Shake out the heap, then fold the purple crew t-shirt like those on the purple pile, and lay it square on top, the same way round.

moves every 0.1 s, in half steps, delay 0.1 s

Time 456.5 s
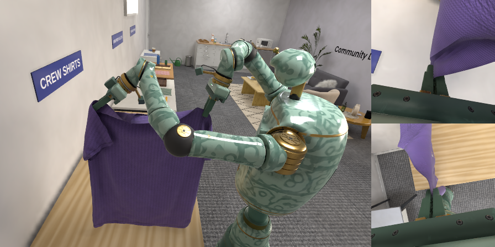C528 R523586430470595497488500599002e570534497 L426585424423562488515500401002e502579374

R505564531 L495562531500502507500
R501556546499500496500 L498556546499502506500
R501554556 L499552557497504507500
R500554559500500497500 L497554561499504508500
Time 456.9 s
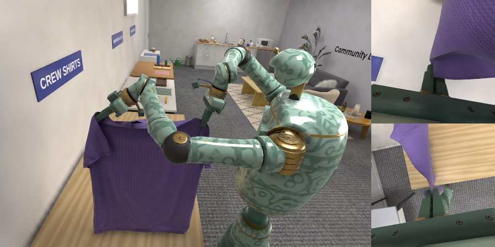C528 R524600438474596497488500599002e567540504 L424599431420559488515500401002e502586375

R498554558502500496500 L496554557500504507500
R497552554501500494500 L497554554500504507500
R499552553 L497554554500504507500
R498554556500502497500e497542551 L496552557499504508500
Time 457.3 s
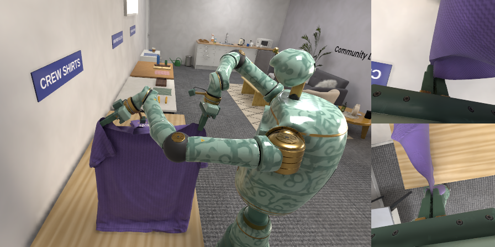C528 R523611450477597497488500599002e566546515 L423611443417555490512500401002e502592384

R498554558502500496500 L496552557
R498554556502500496500 L496552557499504506500
R497552554500500497500 L495554555500504507500
R497552554500500497500 L497554554499504508500
